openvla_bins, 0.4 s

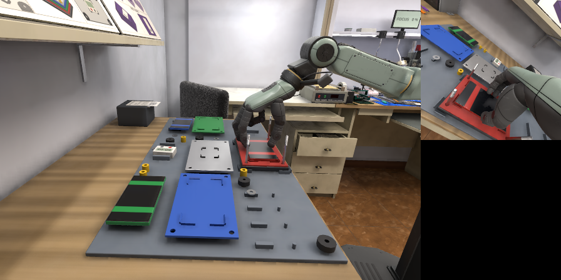R 130 2 652, -3 93 35, -100 -5 2, 50, tips 18 22 148, 30 89 150, 8 93 150, -13 52 68. Base. Camera 281, 3 -93 -36

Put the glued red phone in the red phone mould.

128 128 128 128 128 128 139 127 106 131 129 140 129 128 140 130 128 125 136 128 128 128
